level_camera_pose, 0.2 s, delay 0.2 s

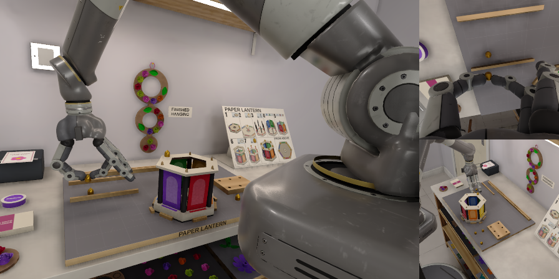R -302 272 614, 9 99 4, 93 -10 35, 9, tips 0 -18 158, 30 104 172, 0 14 160, -30 107 171. Base. Camera 351, 2 21 98, 100 -10 0
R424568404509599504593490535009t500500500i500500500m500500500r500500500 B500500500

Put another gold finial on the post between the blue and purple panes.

R439550400510599503593489535000t500503499i500499500m500495498r500507495
